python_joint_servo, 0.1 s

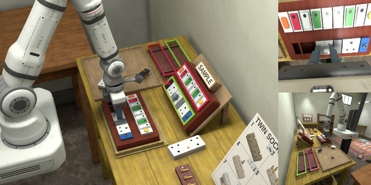R joints -11 28 140 0 12 11, 385 65 65, 0 0 -100, 1 -100 0, 25. Torso joints 537. Base. Camera 177 -1162 1225, 18 74 -65, 96 -28 -6
arm.servo_j([-0.197, 0.487, 2.450, -0.005, 0.205, 0.193])
arm.gripper.move(0.025)
torso.move(0.537)
base.move(0.000, 0.000, 0.000)

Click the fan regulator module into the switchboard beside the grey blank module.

arm.servo_j([-0.197, 0.463, 2.454, -0.003, 0.225, 0.191])
torso.move(0.536)
